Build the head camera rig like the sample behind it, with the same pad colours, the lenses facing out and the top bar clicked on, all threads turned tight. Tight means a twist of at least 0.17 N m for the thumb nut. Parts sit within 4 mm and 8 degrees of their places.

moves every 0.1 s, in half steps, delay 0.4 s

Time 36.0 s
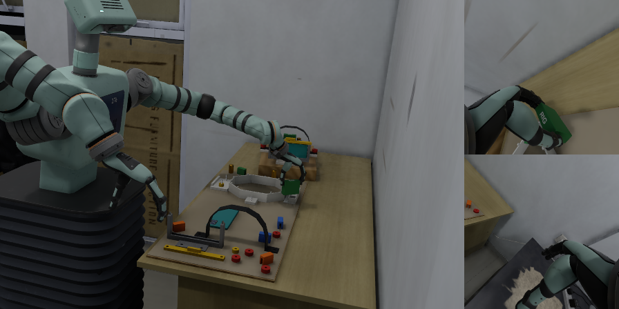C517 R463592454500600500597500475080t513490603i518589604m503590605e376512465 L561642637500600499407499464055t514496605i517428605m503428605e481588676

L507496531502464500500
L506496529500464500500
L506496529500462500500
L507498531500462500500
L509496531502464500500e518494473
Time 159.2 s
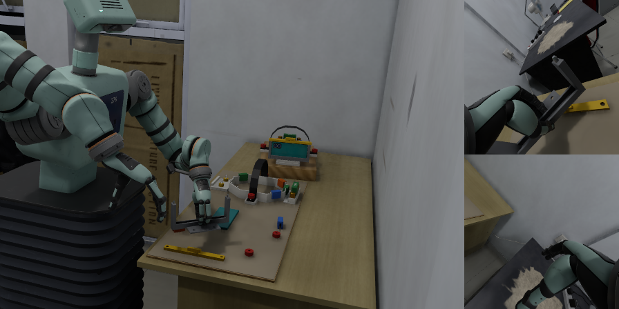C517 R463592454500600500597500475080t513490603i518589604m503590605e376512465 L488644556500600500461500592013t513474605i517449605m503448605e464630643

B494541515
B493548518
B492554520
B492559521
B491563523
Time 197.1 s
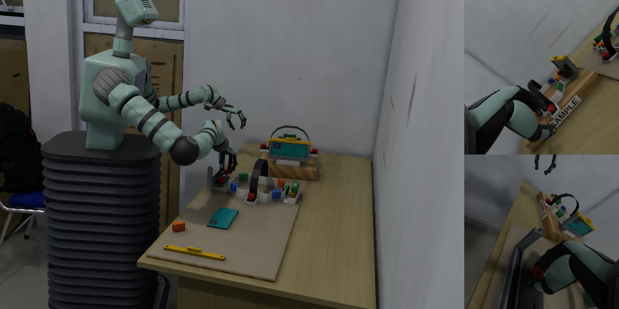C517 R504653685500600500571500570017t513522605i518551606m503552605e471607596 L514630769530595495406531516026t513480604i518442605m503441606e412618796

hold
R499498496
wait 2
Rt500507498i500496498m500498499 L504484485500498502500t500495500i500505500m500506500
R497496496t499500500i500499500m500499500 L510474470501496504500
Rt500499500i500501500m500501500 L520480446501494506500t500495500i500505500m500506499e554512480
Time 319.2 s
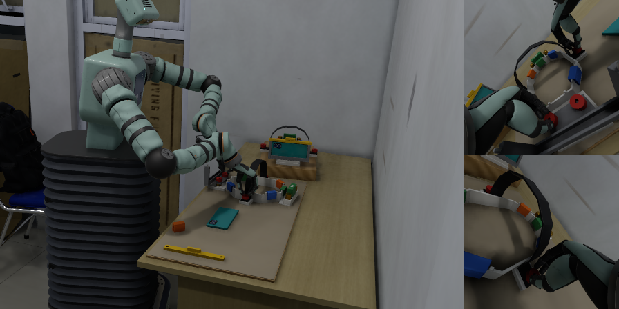C517 R522655640500600501600500502011t513527604i518551606m504551605e455611578 L503652686500600500401500515011t513472604i518449605m504448605e481583760

Le425604485
Le421598471
Le419592458
Le417582446
L498498502e420568439
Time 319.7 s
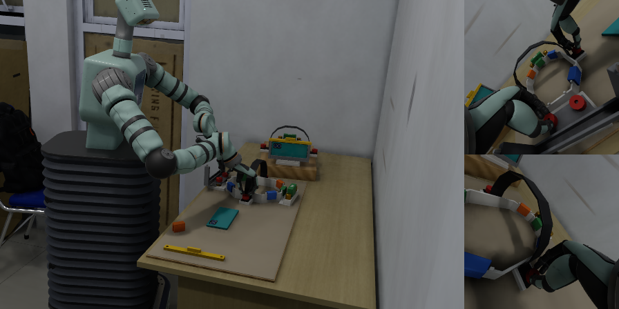C517 R522655640500600501600500502011t513527604i518551606m504551605e455611578 L503652685499600500401499515011t513472604i518449605m504448605e468609763

L498498502e449538457
hold
hold
R498508500 L498506498
R498516500498506500500 L498514498500506498500
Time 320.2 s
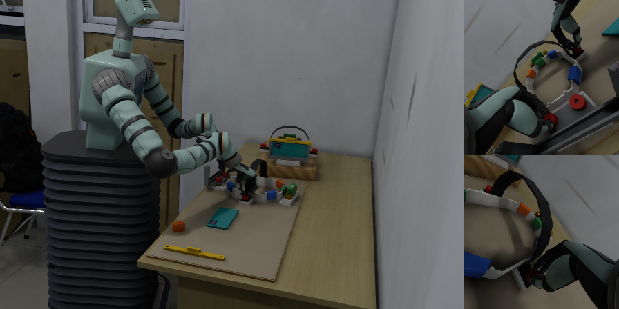C517 R522655640500600501600500502011t513527604i518551606m504551605e455611578 L503652686499600500401499515011t513472604i518449605m504448605e446632751

R498512500498544502500 L498514498500544498500
R498512500500584502500 L498514498500586502500m500499502
R500512500500602502500m500501502 L498514502500606502500
R500510500500600502500 L499514504500610502500t501502501
R498498500500564500500t499500500i500500499e496534580 L501514504500610502500m499497503
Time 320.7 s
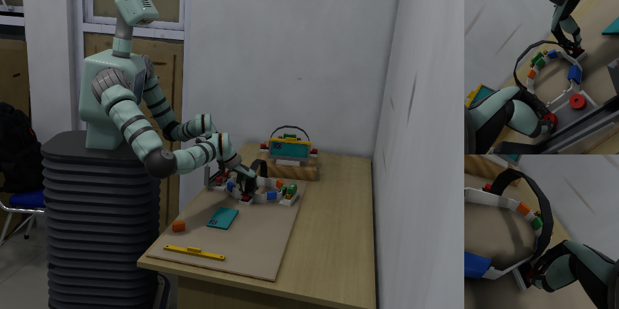C517 R522656640500600501600500501011t513527604i518551606m504551604e455612579 L503653686500600500401500516011t513472604i518449605m504449604e444633750

R498488500500516500500t499500500 L501514504500608502500m499496504e547446515
R500490498500460500500m500501502 L501514504500608500500i500500501e543462488
R500496498500416500500m499500500 L500510502500600500500t500502501m500494504e542472469
R498500498500398500500m500499499 L502500502500562500500m500493504
R496500499500400500500i500500501 L502488502500516500500t499503501m500492504
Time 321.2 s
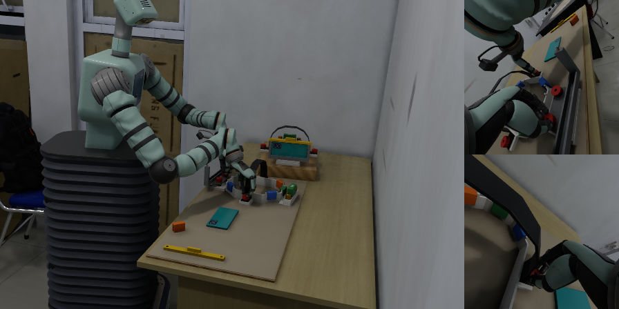C517 R522656640500600500574500433011t513527604i518552606m504551604e455625602 L503653685501600500446500584009t512472604i518449605m504451603e458616769

R496506501500436500500 L498488502500460500500m499492504
R496512501502484500500 L496492501500414500500t499500500i500500499
R496512503502540502500 L496496501500396500500m500502498e459530522
R498512500500584502500m500502502 L498500498498394500500m501504497
R498512500500604502500t501499501m500502502 L500502498498392500500t500499500
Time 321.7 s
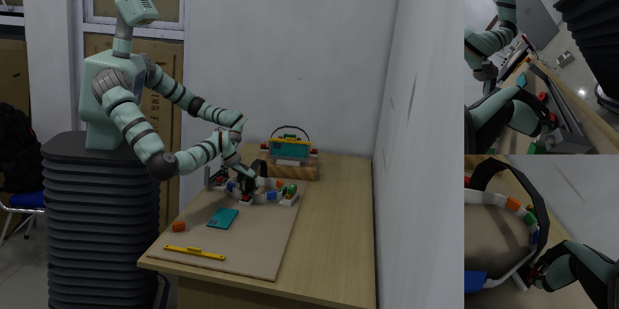C517 R522655640500600499600500492011t512527604i518552605m503551605e456613580 L503652686501600500519500598013t514473605i518448606m503448606e467608766

R498510500500600500500t502499500 L502502498500390498500e458566452
R496498501500562500500i500500499 L502500498500390498500m500501500
R496488501500516500500m500503502 L500500498500398498500
R498490500500460500500m500502502 L498508498502436498500
R496494499500416500500m500500501 L498514498502486500500
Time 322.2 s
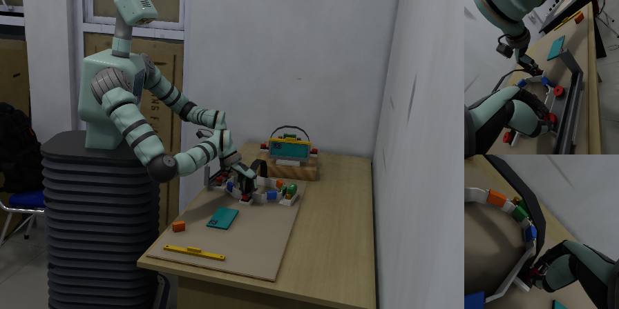C517 R523656640500600500588500452011t512527604i518552606m504550604e455621593 L503652686500600500434500575013t513474605i518449605m504448605e457617769

R496498499500398500500t499500500m500499499 L496514499502542500500
R498502500500400500500e501434401 L498514500504586499500t501500500
R500510502502436500500 L499514504502606502500
R502516500502486502500 L499514506500610502500t502501500
R500512500502540502500 L501514504500610500500m500502499
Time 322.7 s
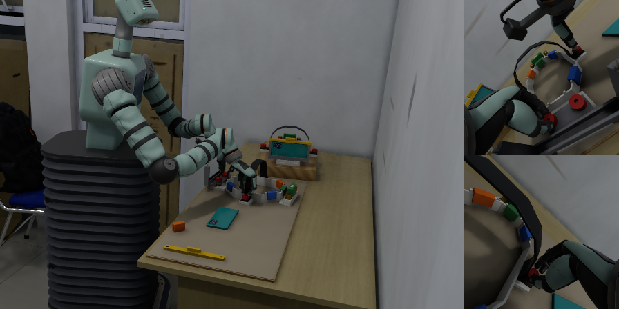C517 R523655640500600500585500448013t513527604i518551605m504553606e455621592 L503653685501600499401501516012t512473605i518449605m504449605e448630755

R498510500502584502500 L501514504500610500500e544446510
R500510500500604502500i500500501m500502503 L503514504500610502500e540464482
R500508500500600502500 L503510504500602502500m500503499e537478464
R498498500500562500500t500501500 L500498502498564500500t500502501e524486474
R496488501500516500500m499503503 L500486500498518500500
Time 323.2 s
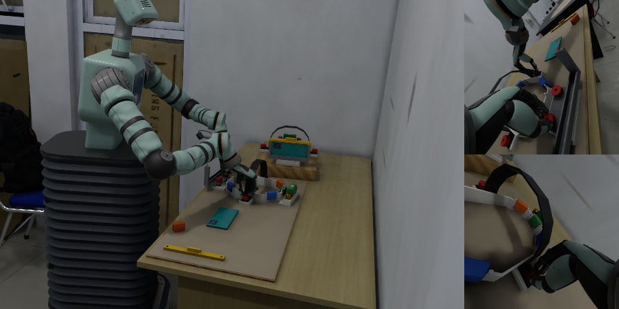C517 R522656640500600500599499489012t512527604i518552605m504550603e455615582 L503653685501600500454500589012t512472604i518448605m503447606e461611772

R496488501500460500500m499503503 L500486500500460500500i500502500
R496492501500416500500m500502501 L496490501500414500500e473508536
R494496499500398500500m500500499 L494496499500398498500t499500500i500501500m500499500e464526528
R493500497500402500500m500499498 L495498497500394498500t499499500i500499500m500499501
R498508498502438500500m500499499 L499500496498392500500i500499500
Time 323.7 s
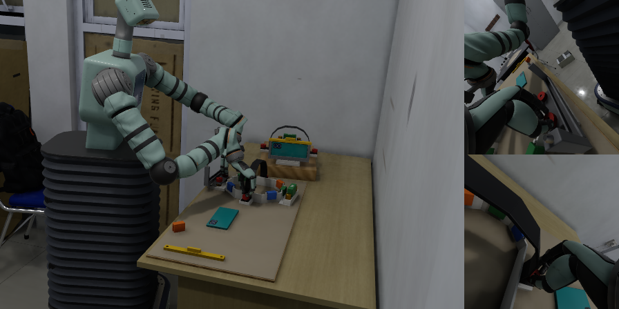C517 R523655640500600500572500431011t513527604i518552606m504550605e454626603 L503653686500600500520500598012t514472604i518448605m503448605e469604768

R500514500502484500500 L502502498498390500500
R498512500502540502500 L502502502500390498500e463576431
R498512500502584502500 L502504502502398498500
R498512502500604502500 L500510502502436498500
R498510502500600502500i500500499m500502502 L500516500502484500500
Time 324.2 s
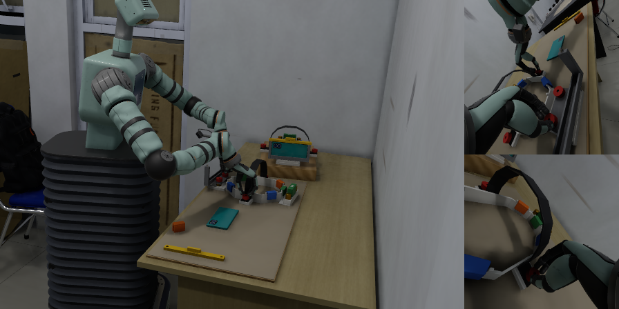C517 R522656640500600499600500500011t513527604i518552606m503551605e455613579 L503652685500600500434500575012t513473604i518449605m503449605e461611772

R498498502500562500500 L500516502502542502500m500499500
R496488503498516500500 L498514502504586501500
R500490500500462500500e510476444 L498514502504606499500m500497502
R500496498500418500500e513446387 L498514502502610502500
R497500496500398500500i500500501m500499500 L499514504502610502500m500496503
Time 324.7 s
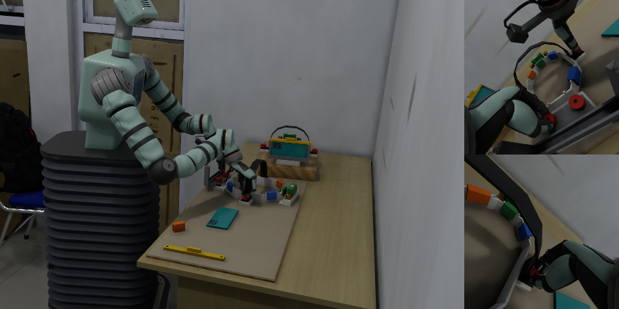C517 R523656640500600501578501437011t512527604i518551605m503550604e454625600 L503653685501600499401501517011t513473604i518448605m503450604e454625758

R498502498502400500500 L501514504502608500500t499502501
R498508498502436500500m500499499 L505514505500608500500t498503501m500494503
R500514500502484500500 L505510505500602500500t497503501m500493504
R500514502502540502500 L505498503498564500500t495503501m500492504
R500512502501584504500 L502486502498516500500t494503501i500501500m500491505
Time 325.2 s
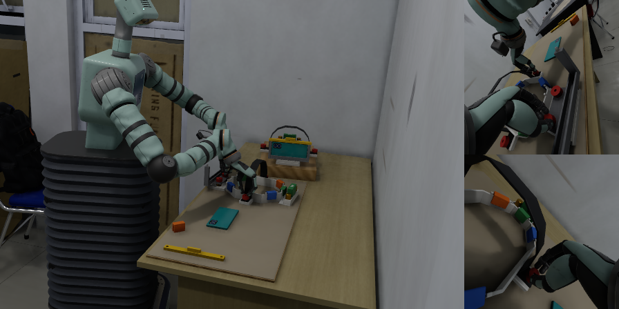C517 R522655640500600499597500474012t512528604i518551605m503552606e455618586 L502653685500600500454500589009t514471604i518448605m503451603e465605774

R500510500500604502500i500501500m500502502 L502488500500460500500t495502501m500492504e491498520
R498508500500600500500 L500494500502416500500t499500500m500499501e479504534
R496498501500564500500i500502500m500503503 L498498500500398500500t502499499m500503498
R496488501498516500500t502501500i500502500m500504503 L498500498498394500500m500505497
R498488498498460500500e510474446 L499500496498392500500
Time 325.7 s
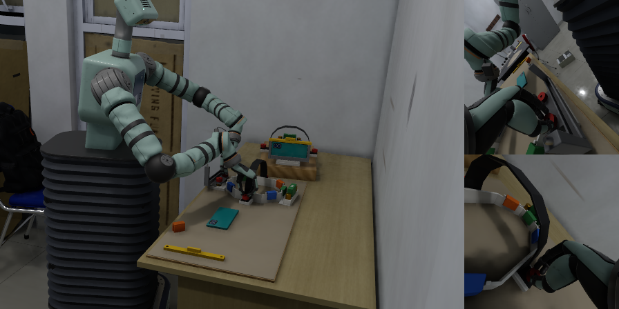C517 R523656640500600500596500471010t512527604i518550605m503550603e455619587 L503652686501600499518500598014t512474605i518448605m504446606e472598769

R496494499500418500500m500501500e512444389 L501498496500390498500e468574460
R494500499502398500500m500499499 L501498496502390498500
R496502499502400500500i500499500 L500500498502396498500
R498508498502438500500 L500500500502434498500
R498512500502486500500m500499500 Lt500499500
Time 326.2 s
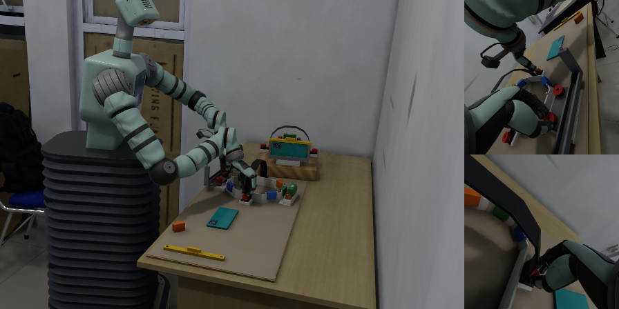C517 R523655640500600500581500441012t513527604i518552605m503553606e454625599 L503652686499600500434500575012t513473604i518449605m504448605e465605774

R498512502500540502500
R498512502500584502500
R500512502502602502500m500501502
R498510502500600502500i500501500e496556620 L500498500500500500500
R496498503500564500500i500502501m500502503 L500498500
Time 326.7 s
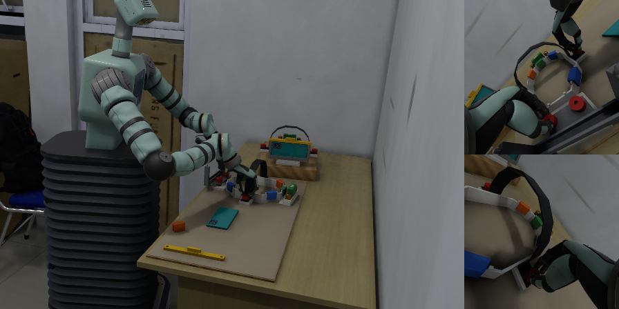C517 R522656640501600500600499501011t513527604i518551605m503551604e454614580 L503652685500600499401501515012t513473604i518449605m504449605e459620760

R496488503500516500500m500503503
R498490500500460500500
R498494498500418500500i500499500m500501500
R494498499500398500500m500499498
R494498499500400500500
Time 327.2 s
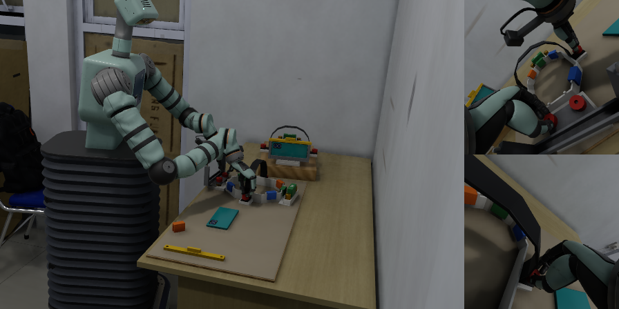C517 R523656640500600500573500431011t513527604i518551605m503551605e454627604 L503653685501600500401501515011t513473604i518449605m504449605e459620760

R498498498502438500500m500499499e501456439
R500496500502478500500
hold
R498496502
L496498501
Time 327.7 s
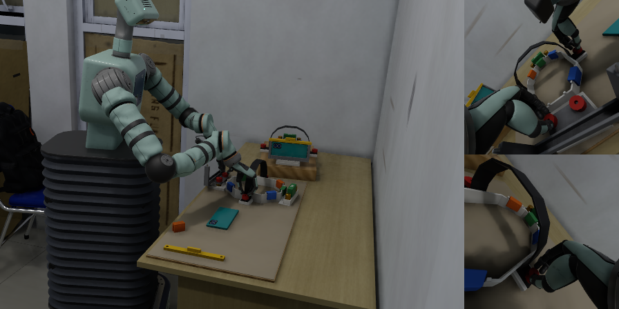C517 R522655640500600499600500493011t513527604i518551606m504552605e454615582 L503652685501600500401501515011t513473604i518449605m504449605e459620760

R496506501 L496508503
R496514503502508500500 L498514502500508500500
R498512502502546500500 L496514503500546502500
R498512502500584502500 L496514503500586502500
R500512502500602502500m500500501 L499514506502606502500t499502501m500499502
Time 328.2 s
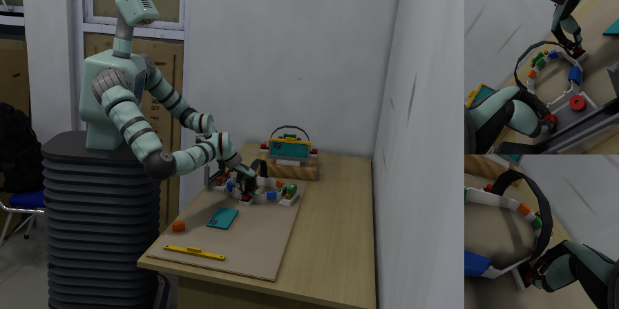C517 R522655640500600500600500502011t513527604i518551606m504551605e454613579 L503653685501600500401501515011t513473604i518449605m504449605e459620760

R500510500500600502500t500500501i500501500 L501514506502610502500m500497503
R498498498498564502500i500502500m500501502e495532586 L501514506500610502500
R496488499498516502500 L501512506500608502500t494504501m500494504
R498488500500460500500 L503512506500606500500t493504501i500502499m500492505
R498494500500416500500t500500499 L503508504500600500500t491505501i499503499m500490506
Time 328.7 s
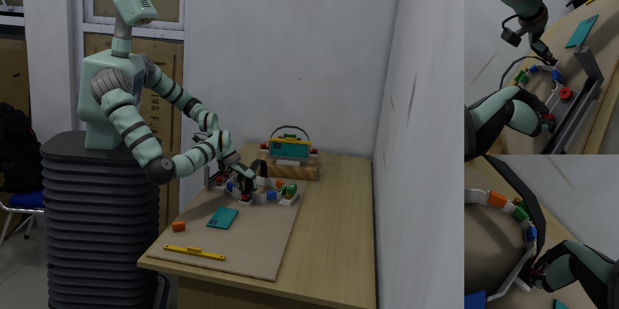C517 R522656640501600501588500452010t513527604i518550605m504551604e454623594 L503653685501600500423500564008t516470604i518448606m504451603e464609771

R498500498500398500500 L502496502498564500500t490506501m499489506
R500502498500402500500m500499499 L502486500498516500500t490507501m499488506
R498506500502438500500 L500488500500460500500t494504500m499489505
R496512501502484500500 L498494502502416500500t501499500i501500501m500494502e485492535
R496512503502540502500m500501501 L494498503500396500500t504497500i501499501m500503498
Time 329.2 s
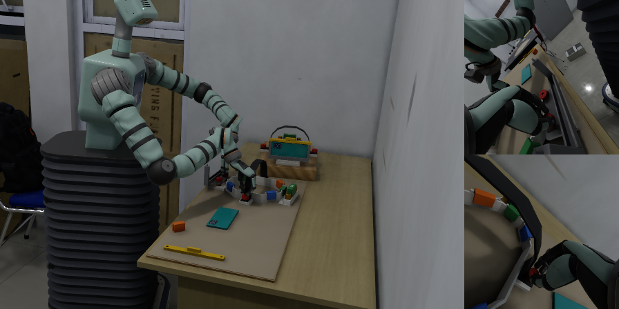C517 R522655640500600500590500456012t513528605i518552605m504552606e454622593 L503653686500600501512499599007t517470604i518447605m504454603e473593770

R496510501500584502500e502550579 L496500499498392500500t505497500m501506497
R498510500500602502500t501500501m499501502 L501500496500392498500m500506497
R498508500500600502500 L504500497500390498500
R496498501500564500500 L502500498500390498500m500502499
R496488501500516500500t503499501i500499500m500503503 L502500500500398498500
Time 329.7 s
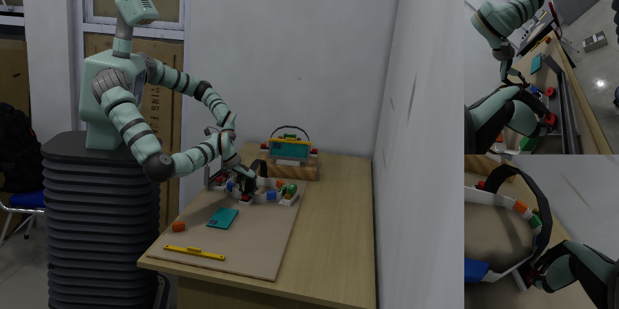C517 R522656640500600500599500488011t512527604i518552605m504551604e454617583 L503652686500600501469499595016t510475605i518449606m503443608e471593775

R498488498500460500500t502499500 L500498498502436498500
R496494499500416500500t500500499m500501500e513448387
R494500499500398500500m500499499
R496502499500402500500t499500500
R498506500502438500500
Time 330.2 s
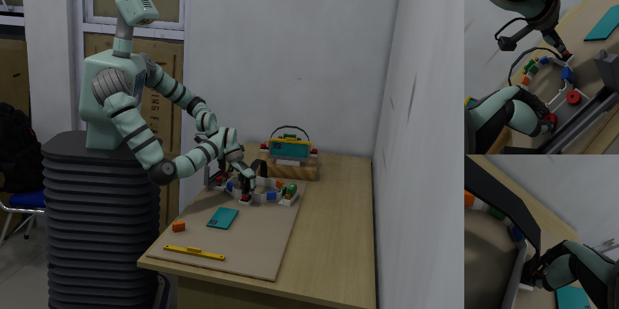C517 R522655640500600501573501431012t513527605i518552605m503552606e453628605 L503653686499600499403499525012t513473605i518449606m503449605e466610766

R498512502502484500500
R498512502502540502500
R498512502502584502500
R498512500500602502500
R498508500500600502500t503500500m500502502e494554622
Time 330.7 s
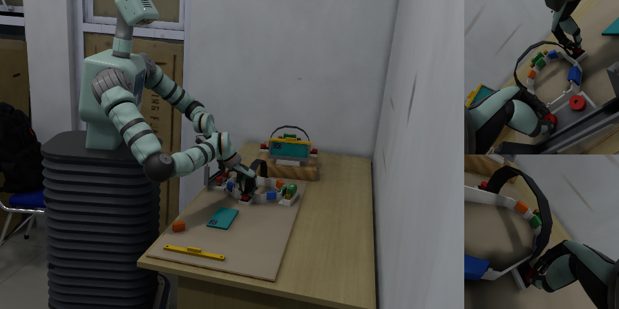C517 R522656640500600500600500500011t513527604i518551605m503551605e454615580 L503652685500600500401500516012t513473605i518449606m503449605e465613763

R496498501500564500500e497530585
R496488501498516500500t504500500
R496488501500460500500m500502502 Lm500499500
R496494501500418500500t499500500m500501500
R494500499500398500500t499500500m500499499
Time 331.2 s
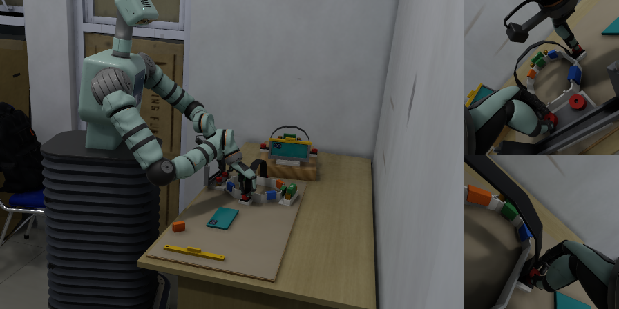C517 R523656640500600501583501444010t510527604i518551605m504550604e453626601 L503653686500600500401500516012t513473605i518449606m503449605e465612763

R496500499502400500500e504432392
R498496498502438500500
R498496500502478500500 L498498502
R498496502
hold
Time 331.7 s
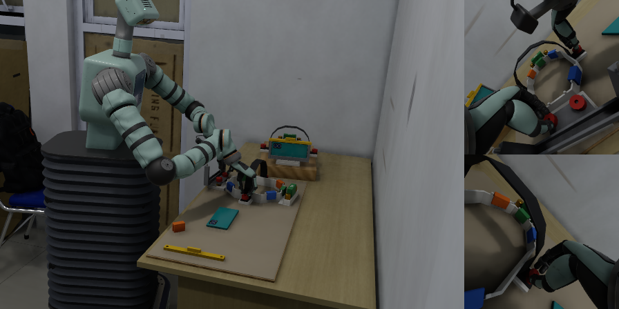C517 R522655640500600500597500474012t513527604i518551605m504552606e454620587 L503652686500600500401500516012t513473605i518449606m503448605e465613763

Rt500497500i500503500m500503500 Lt500502499i500498499m500498500
R498498500500498500500t500492500i500508500m500508500 L500496502t500507499i500492499m500493500
R500498500498494500500t500493500 L501496504500506498500t500507500i500492500m500493500
L500496502500540500500
L498498500500578500500
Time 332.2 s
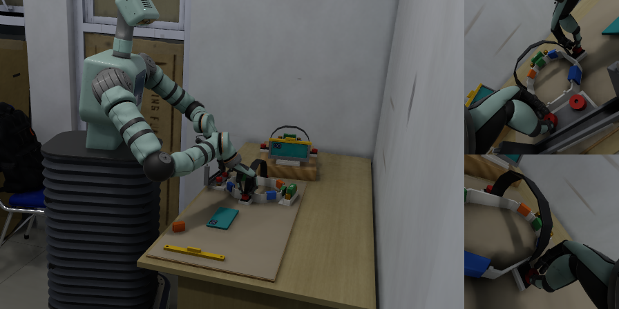C517 R522655640500600500600500502011t513527604i518551605m504552605e454614579 L503653686500600500401500516012t513473605i518449606m503448605e465613763

L498498500500596500500
L498496500500600500500
R498496500 L498496500498600502500
L498496500498592502500
R498504500 L500500500498556500500
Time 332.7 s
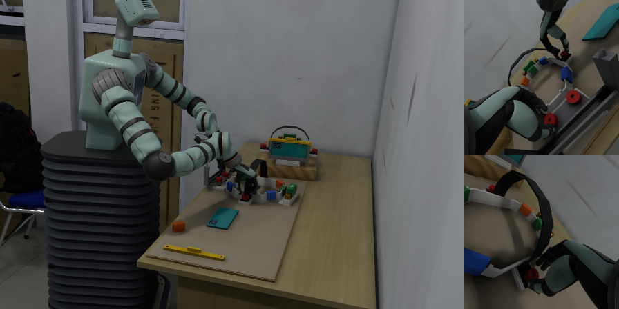C517 R522655640500600500600500505026t513520604i518559605m503559605e454614579 L504653686500600500410500544026t512480605i518441605m503441605e466607769

R498512500 L500508500498520498500
R498512500 L498512500498504500500
R496510501 L498510500
hold
L498500500
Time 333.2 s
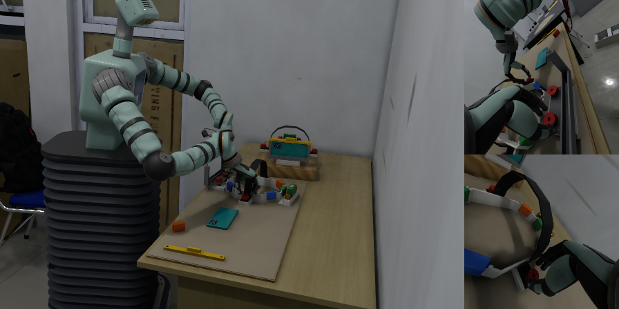C517 R522656640500600500600500505027t513520604i518559605m503559605e454614579 L504653686500600501469500595027t512480605i518441605m503441605e472591775

hold
hold
Rt500503500i500497500m500497500 Lt500496500i500503500m500502500
Rt500505500i500495500m500495500 Lt500494500i500506500m500505500
Rt500505500i500495500m500495500 Lt500494500
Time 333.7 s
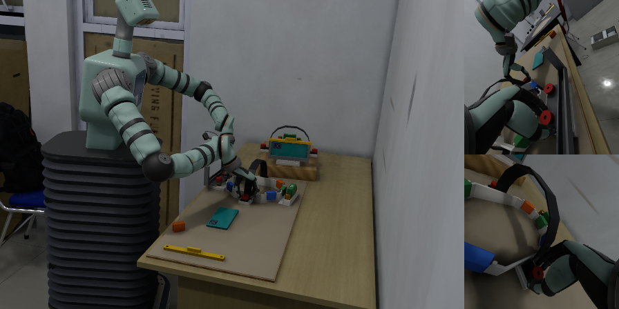C517 R522658640500600500600500505027t513520604i518559605m503559605e453615579 L504656686500600500471500596027t512480605i518441605m503441605e472593774

Rt500499500i500495500m500495500 Lt500499500i500506500m500505500
R500498500t500499500i500495500m500495500 Li500501499m500505500
Rt500505499i500497499m500499499 Lm500505500
Rt501515496i500494497m500498498 Lm500503500
Rt502523493i499490496m500496498 Lt501490497i499508498m500501499
Rt502523492i499488496m500494498 Lt502482495i499513497m500503498
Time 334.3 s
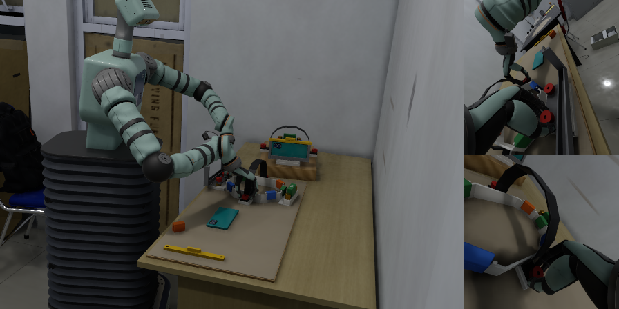C517 R522658640500600500600500505020t513521605i518554606m503554606e453615579 L504656686500600500471500596020t512478605i518445606m503447605e472593774

Lm500504498
hold
Li499513496m501505498
Lt501483495
hold
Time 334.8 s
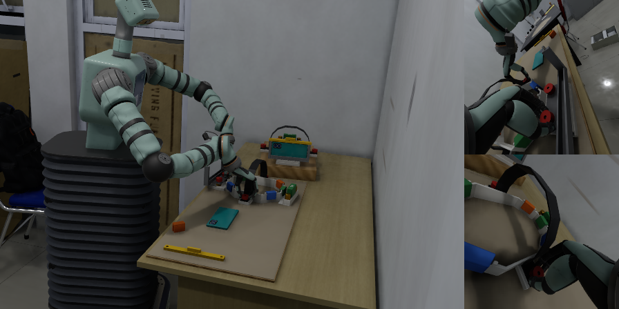C517 R522658640500600500600500505016t513524604i518553605m503554605e453615579 L504656686500600500471500596017t513476604i518446605m503448605e472593774

R500496500500506500500 L498498500500506500500t501482494
R500496498500536500500 L496498501502536500500i500514496
R500496498500566500500 L496498501502566500500t501481494
R500498498500580500500 L496498501500580500500t501480493i499516494m500506497
R500498498500582498500e499544591 L496498499500582500500t499479492i498518493
R499496496498584498500 L496496499500584500500
R497496496498578500500t508521493m501493497 L494496499500578500500
R495496497498548500500 L494496501500550500500t495480493
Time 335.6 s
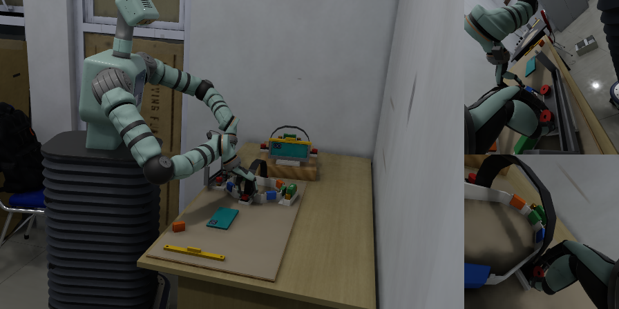C517 R522658640499600500598501479016t511524604i518552605m503554605e453620586 L504656686500600501496499600016t514475604i519445606m504449605e474590772

Rt512522493
L496496501t492481493
hold
Rt514523492 Lt491480492
hold
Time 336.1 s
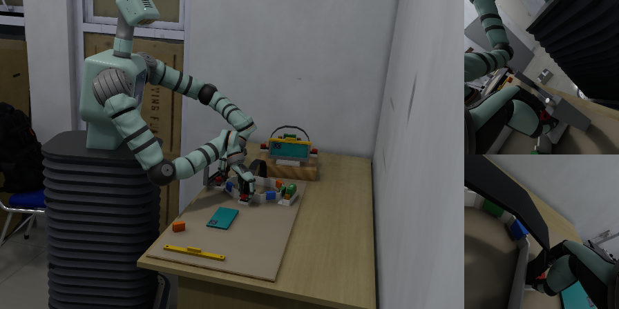C517 R522658640499600501563501423016t506524604i518550605m504554605e451630610 L503656686500600499559501581015t518474604i516444606m503449604e478593760

R500496498500496500500t512517495i499493497m500494498 L498496500500496498500t494485495i501514496m501504498
R500496498500466500500t504506499i500498499m500498499e512482446 L498496500500466498500t497495499i501505499m500501500
R500496500500434498500t499500500i500501500m500501500 L498498502502434500500t500501500i500499500m500499500
R500496500500420500500t499499500i500501500 L498498502500420500500i499499500
R500496500500416500500t499499499i500502500m500502500 L500498500500416500500t501502500i499499500m500498500
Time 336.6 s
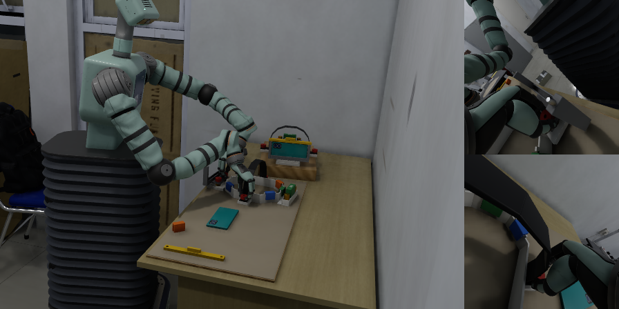C517 R522658640500600500563501422016t506524604i518550605m504554605e451630611 L503656686500600500560500580015t518475604i516445606m503449605e478592759

R498498500500414500500t499499499i500503500m500503500e510440403 L500498500500416500500t501502500i499498500m500498500
R498498498500420500500t498498499i500505500m500504500 L498496500498422500500t500504500i500496500m500494500e488496528
R497496496502448500500t497499499 L498496498496452499500t498504500i500497499
Ri500502500m500501500 Lt497502500i501499499m501495500
Lt496501500i501501500
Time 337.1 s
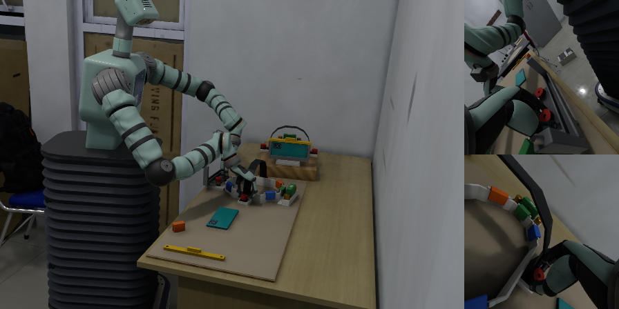C517 R522658640500600500591500459020t507520605i518551605m504555605e453622590 L503656686500600501516499599019t517477605i517443606m503447605e475590770

Rt503501501i500502501 Li501501500m500495501
Rt507503501i499500501m500498500 L498498500t498496500i501503500m500500501
R494498499t507505501i499497500m500495500 L495496497t499494500i501506500m500503501
R491498497t505501500i499495500
R493496497i500495500m500495500 L495496497t500499500i500506500m500505500
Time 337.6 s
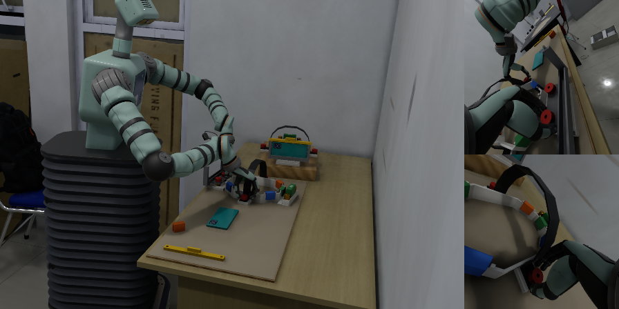C517 R522658640500600500600500504027t505517603i518556605m504559605e454614579 L503656686501600500471501596027t515481605i517440605m504443604e473590774

Ri500496500m500495500 Li500506500m500505500
Ri500501500m500495500 Li500501499m500505500
R496498501500502500500t501506499i500495498m500499499 Lm500505500
R496498501500514500500t502517496i499488496m500496497 L496498501500514500500t501490498i499507498m500501499
R496496501500528500500t503527491i499482493m500492496 L496498501500530500500t502480494i499514496m500504497
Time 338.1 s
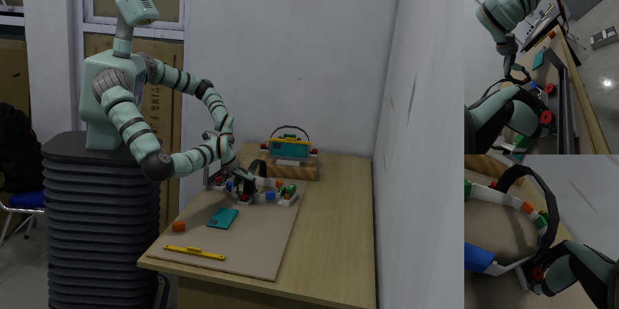C517 R521658640500600500600500504022t512519604i518554606m504554605e453614578 L503656686501600500471501596021t512479605i518445606m504446605e473590774

R498496500500536500500t503527490i499481492m500491496 L496498501500536500500t503475492i499517495m500506497
R498496500500538500500t504523492i499483493m500492497 L498498500500536500500t503477492m500506497
R498496498498538500500t506525490i499482492m501491496 L496496501502536500500
R498496498498536500500 L496496499502536500500t501476491i499518493m500506497
R498496498500536500500t508526490i499483493 L496498499500538500500t500474490i498521491m501507497
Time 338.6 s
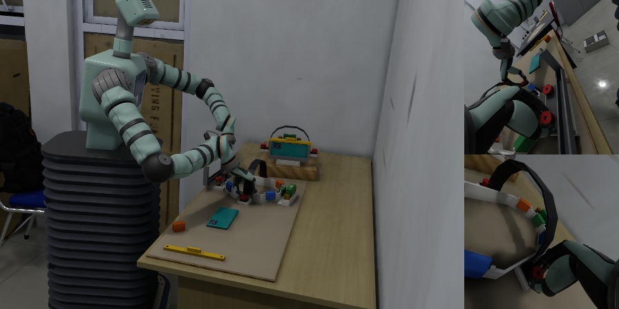C517 R521658640500600501600500494017t512523604i518552605m503552605e453616580 L503656685500600500482500598017t512478605i518447605m504449605e474589773

R498496498500538500500t506523492i498487495e502516542 L496496501500538500500t499471488i498523490
R498496498498538500500t507524491i498486494 L496496501500538500500t497472488
R498496498498534500500t508526490 L496496501500534500500i502524490
R498496498500520498500i498487494m499490495 L496496501500522500500t494473488i501525489
R498496498500508498500t510526489m499489495
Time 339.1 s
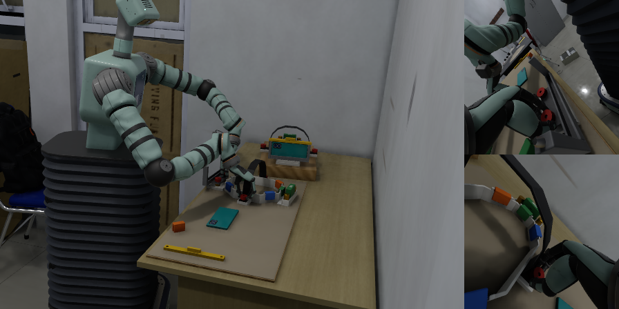C517 R521658640500600500593500463015t510523604i519549604m504553605e452623591 L503656685500600500513500599015t516476604i519447606m503451604e476590769

Lt493473488i498524490
hold
Lt492473488i499525489
hold
Rt512527489i499489495m501490496
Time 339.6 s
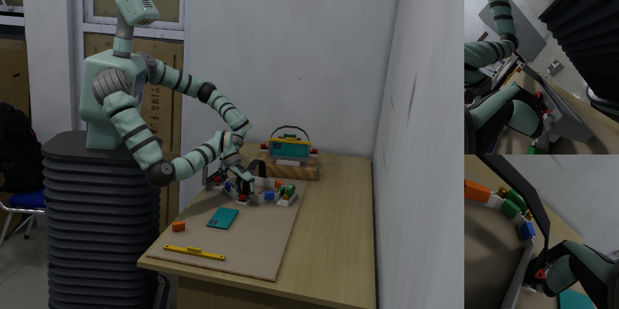C517 R521658640500600500580500439014t508523604i518547604m503553605e452627599 L503656685500600499539501592014t518475604i518446606m504452604e477591765

Lt492473488i498524490
hold
hold
hold
Lt493473488i499525489
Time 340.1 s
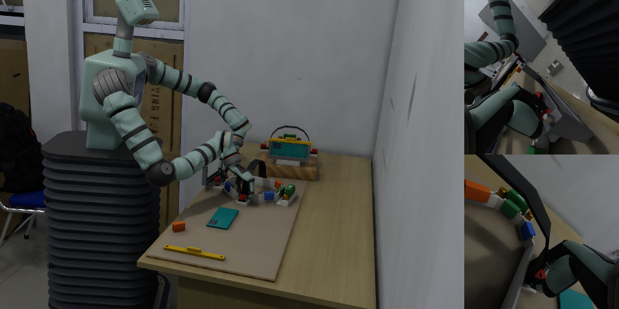C517 R521658640500600500580500439015t509523603i517547604m503553605e452627599 L503655685500600499539501592014t516475604i519446606m504451604e477591765

R500496498500486500500t506515496i500494498m500495498 L498498502502486498500t496486496i500513496m500503499
R500496500500460500500t500501500i501500500m500499500 L498498502502460500500t501500500i499500500m500501500
R500496500500442500500t500499500i500501500m500501500 L498498502502442500500t501501500i498499500m500499500
R500496500500436500500t499499500i500502500m500502500e511452424 L500498502502436500500t502501500i499498500m500499500e496474527
R500496500502448500500t499499499i499502500m500503500 L500498502500450500500t502501499i499498499m500498499
R500496498502474500500t498499499i500503500m500504500 L498496500498476498500t501502499i499498499m500498499
